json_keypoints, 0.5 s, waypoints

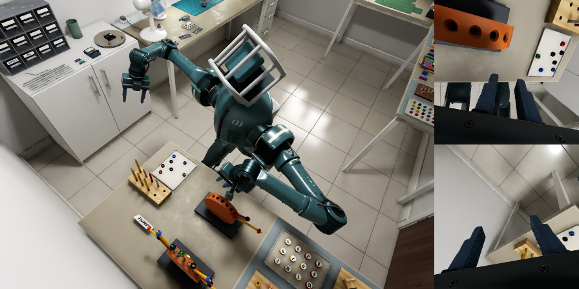R 374 -370 239, 34 0 -94, -88 34 -32, 67. L 283 184 182, 12 -41 -91, 25 -87 42, 26. Base. Camera 610 473 1036, -40 -42 -81, -78 62 7
{"right": {"points": [332.9, -369.6, 352.1, 412.4, -384.8, 253.4, 335.2, -355.4, 225.2]}, "left": {"points": [269.5, 232.9, 290.7, 289.2, 164.2, 191.6, 277.7, 204.1, 172.2]}, "base": [0.0, 0.0, 0.000]}

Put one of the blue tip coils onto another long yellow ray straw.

{"right": {"points": [333.0, -370.2, 352.0, 412.5, -385.0, 253.2, 335.2, -355.6, 225.2]}, "left": {"points": [296.4, 9.1, 228.3, 307.0, -26.4, 111.9, 294.3, 17.3, 106.5]}, "base": [0.1, 0.0, 0.000]}
